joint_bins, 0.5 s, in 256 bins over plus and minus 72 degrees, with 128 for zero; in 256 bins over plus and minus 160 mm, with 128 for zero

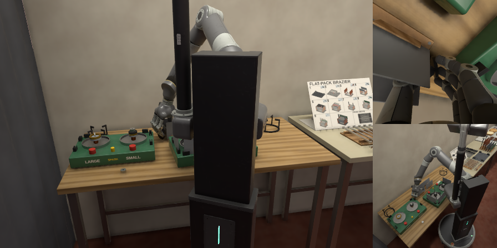R joints -30 54 26 105 -47 17 -70, 392 486 55, 2 28 -96, -87 48 12, 3, tips 0 -12 175, 30 10 178, 0 15 178, -30 9 178. Torso joints 908. Base. Camera -921 -193 656, 87 35 -36, 36 -93 -3

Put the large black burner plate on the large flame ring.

129 127 129 129 128 130 127 1 128 129 127 128 126 128 128 126 127 128 126 127 128 128 128 128
